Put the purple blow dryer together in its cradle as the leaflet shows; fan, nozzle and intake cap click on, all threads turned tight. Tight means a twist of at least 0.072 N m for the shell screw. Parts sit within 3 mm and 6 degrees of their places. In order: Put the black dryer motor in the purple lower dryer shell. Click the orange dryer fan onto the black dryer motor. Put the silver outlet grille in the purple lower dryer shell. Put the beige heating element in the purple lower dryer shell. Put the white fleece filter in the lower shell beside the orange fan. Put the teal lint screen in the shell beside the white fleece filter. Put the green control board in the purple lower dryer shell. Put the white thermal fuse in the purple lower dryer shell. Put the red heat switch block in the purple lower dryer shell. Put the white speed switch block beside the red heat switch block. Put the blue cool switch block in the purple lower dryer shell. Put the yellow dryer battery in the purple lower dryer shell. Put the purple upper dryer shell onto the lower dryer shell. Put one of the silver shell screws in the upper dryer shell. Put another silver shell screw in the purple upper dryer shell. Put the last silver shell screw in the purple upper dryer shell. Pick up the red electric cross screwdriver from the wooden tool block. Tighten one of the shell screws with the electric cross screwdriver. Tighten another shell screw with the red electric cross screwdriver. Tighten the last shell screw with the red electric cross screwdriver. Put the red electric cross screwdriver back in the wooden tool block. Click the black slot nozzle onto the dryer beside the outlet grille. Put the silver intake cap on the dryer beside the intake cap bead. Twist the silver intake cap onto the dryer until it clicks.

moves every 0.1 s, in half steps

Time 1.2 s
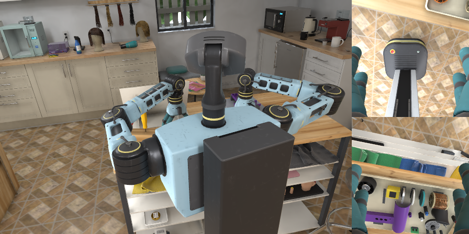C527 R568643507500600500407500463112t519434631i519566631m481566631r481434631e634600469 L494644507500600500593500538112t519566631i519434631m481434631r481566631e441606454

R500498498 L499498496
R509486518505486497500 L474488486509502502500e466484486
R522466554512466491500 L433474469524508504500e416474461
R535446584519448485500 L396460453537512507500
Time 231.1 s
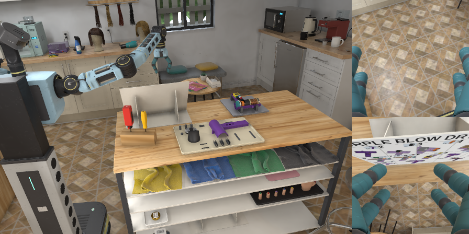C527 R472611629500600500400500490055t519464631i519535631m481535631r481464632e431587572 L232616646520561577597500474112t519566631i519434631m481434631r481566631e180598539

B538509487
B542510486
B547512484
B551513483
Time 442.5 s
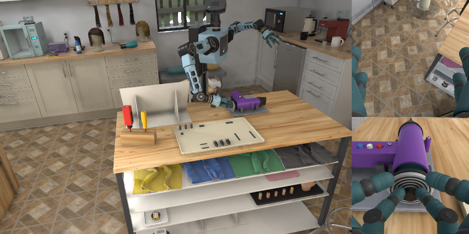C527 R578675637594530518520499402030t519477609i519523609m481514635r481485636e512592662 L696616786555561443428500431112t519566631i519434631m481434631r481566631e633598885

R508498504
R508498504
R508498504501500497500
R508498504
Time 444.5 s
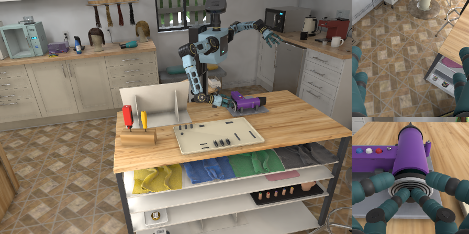C527 R580675637595527518519499402030t518477609i519523609m481507633r481492634e512593661 L696616786555561443428500431112t519566631i519434631m481434631r481566631e633598885

R480500497
R482500498
hold
R494498500
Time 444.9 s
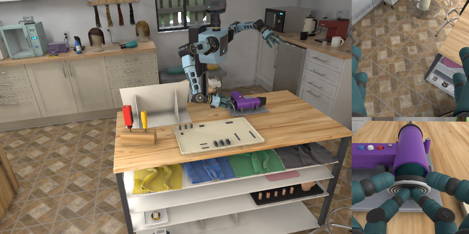C527 R577675637595527518519499402030t518477609i519523609m481507633r481493633e512593661 L696616786555561443428500431112t519566631i519434631m481434631r481566631e633598885

hold
hold
Rm500507499r500493499
hold
Rm500507499r500493499
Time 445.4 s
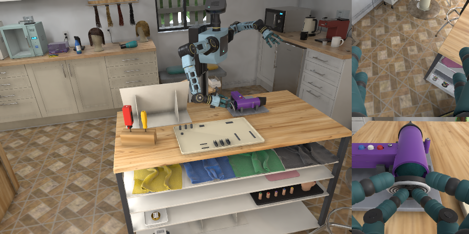C527 R577675636595527518519499402030t518477609i519523609m481511632r481489633e512593661 L696616786555561443428500431112t519566631i519434631m481434631r481566631e633598885

Rm500506499r500494499
Rm500504499r500496499
Rr500498499
hold
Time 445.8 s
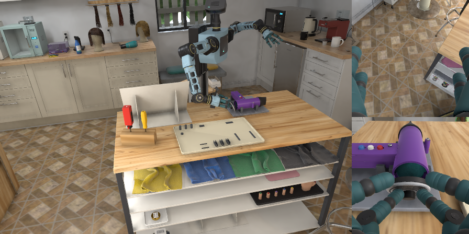C527 R577675636595527518519499402030t518477609i519523609m481516631r481483631e512593661 L696616786555561443428500431112t519566631i519434631m481434631r481566631e633598885

hold
hold
R501502504
R502506506
R503508507
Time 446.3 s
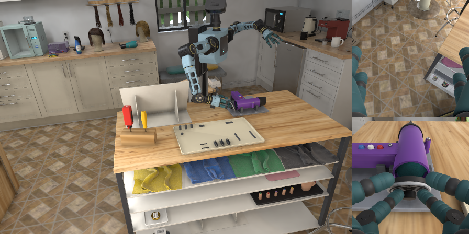C527 R577676637595527518519499402030t518477609i519523609m481517631r481484631e512593661 L696616786555561443428500431112t519566631i519434631m481434631r481566631e633598885

R503508507
hold
hold
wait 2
Rm500506500r500494500
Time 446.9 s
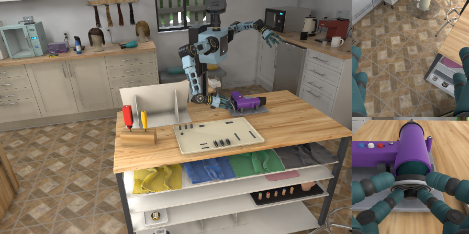C527 R578677638595527518519499402030t519477609i519523609m481517631r481484631e512594661 L696616786555561443428500431112t519566631i519434631m481434631r481566631e633598885

R500500500
hold
hold
hold
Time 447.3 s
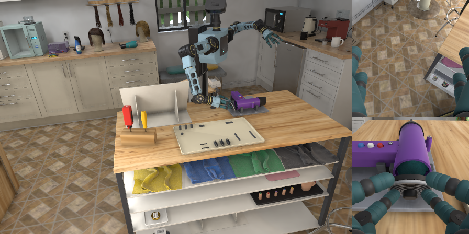C527 R578677637595527518519499402030t518477609i519523609m481523631r481478631e512594661 L696616786555561443428500431112t519566631i519434631m481434631r481566631e633598885

hold
R499498503
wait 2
R503500503
R506504504
R510504503
R510506505
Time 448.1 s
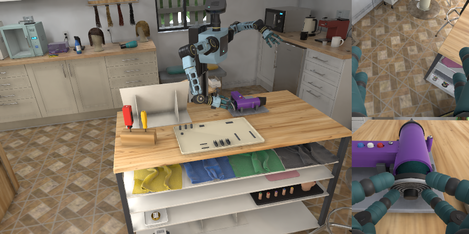C527 R579677638595527518519499402030t518477609i519523609m481523631r481478631e513595661 L696616786555561443428500431112t519566631i519434631m481434631r481566631e633598885

R512506504
R512506504
R512506504
R510504505
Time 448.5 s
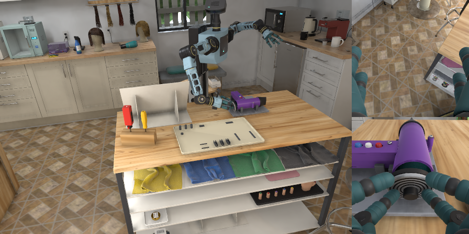C527 R581678638595527518519499402030t518477609i519523609m481523631r481478631e513596660 L696616786555561443428500431112t519566631i519434631m481434631r481566631e633598885

hold
R503500503
R501500502
hold
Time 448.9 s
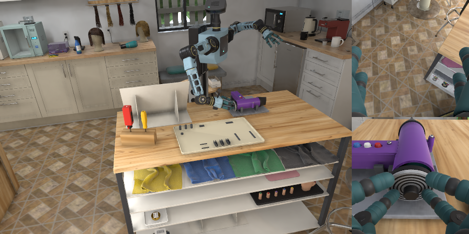C527 R582679638595527518519499402030t519477609i519523609m481523631r481478631e514596660 L696616786555561443428500431112t519566631i519434631m481434631r481566631e633598885

hold
hold
R501498502
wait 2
R501500502
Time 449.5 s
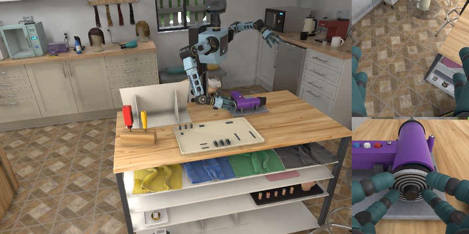C527 R582679638595527518519499402030t518477609i519523609m481523631r481478631e514596660 L696616786555561443428500431112t519566631i519434631m481434631r481566631e633598885

hold
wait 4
Rm500496500r500510500
Rm500491501
Rr500510500
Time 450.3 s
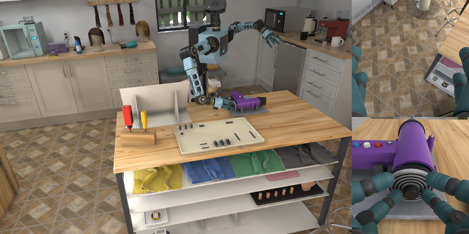C527 R582679638595527518519499402030t518477609i519523609m481520631r481483632e514596660 L696616786555561443428500431112t519566631i519434631m481434631r481566631e633598885

Rr500510499
R501498502r500512498
hold
hold
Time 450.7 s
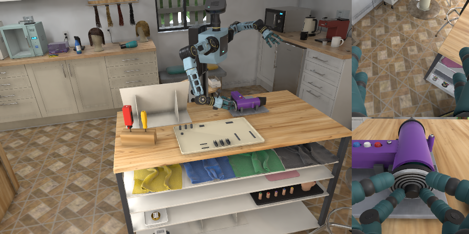C527 R582679638595527518519499402030t518477609i519523609m481519633r481486633e514596660 L696616786555561443428500431112t519566631i519434631m481434631r481566631e633598885

Rm500493498
Rr500509497
hold
hold
R498496501
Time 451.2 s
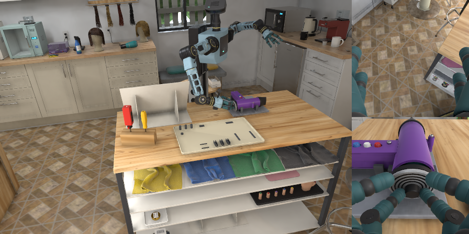C527 R582679638595527518519499402030t518477609i519523609m481519633r481486633e514596660 L696616786555561443428500431112t519566631i519434631m481434631r481566631e633598885

R494496500
R491494499499500503500
R491494499500500504500
R494492500498500507500
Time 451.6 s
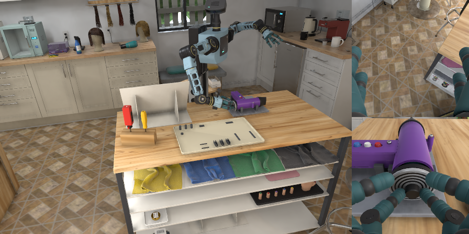C527 R581678638594528518519499402030t518477609i519523609m481520633r481486633e513595660 L696616786555561443428500431112t519566631i519434631m481434631r481566631e633598885

R496492500499500509500
R496492500500500511500
R496492500500498511500
R496492501500498511500
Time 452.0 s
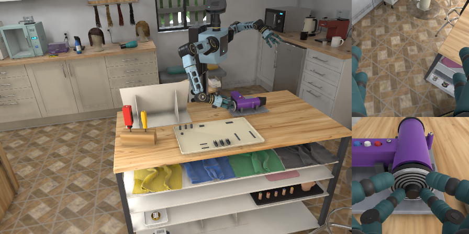C527 R580677638593533518519499402030t518477609i519523609m481520633r481486633e512592661 L696616786555561443428500431112t519566631i519434631m481434631r481566631e633598885

R496494501499498509500
hold
R498496501
hold
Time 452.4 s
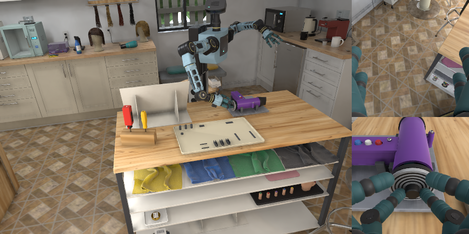C527 R580677638591537518520500402030t518477609i519523609m481520633r481486633e511591662 L696616786555561443428500431112t519566631i519434631m481434631r481566631e633598885

hold
hold
R501498502499502498500
R501498502500502496500
hold
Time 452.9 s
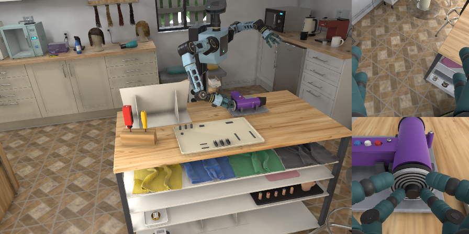C527 R580677638592536518519500402030t518477609i519523609m481520633r481486633e511591662 L696616786555561443428500431112t519566631i519434631m481434631r481566631e633598885

R501500502502500493500
R503498501502500493500
R503498501502502493500
R503498501502502493500
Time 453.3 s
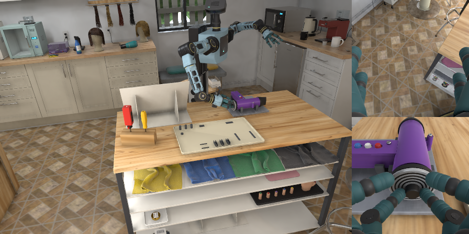C527 R580676638593533518519500402030t518477609i519523609m481520633r481486633e512592661 L696616786555561443428500431112t519566631i519434631m481434631r481566631e633598885

R501498502502502493500
hold
hold
hold
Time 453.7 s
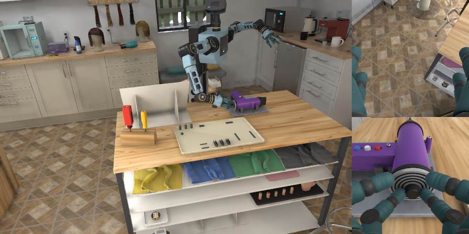C527 R581676638594530517518500402030t518477609i519523609m481520633r481486633e512593661 L696616786555561443428500431112t519566631i519434631m481434631r481566631e633598885

hold
R501500504
hold
R504500505
hold
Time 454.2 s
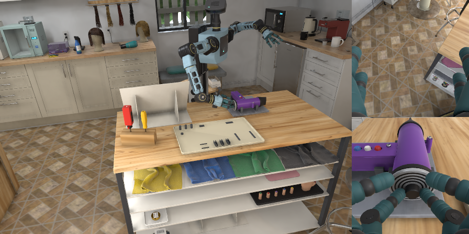C527 R581676638594530517518500402030t518477609i519523609m481520633r481486633e512593661 L696616786555561443428500431112t519566631i519434631m481434631r481566631e633598885

R505498502
R505498502
hold
R503498503
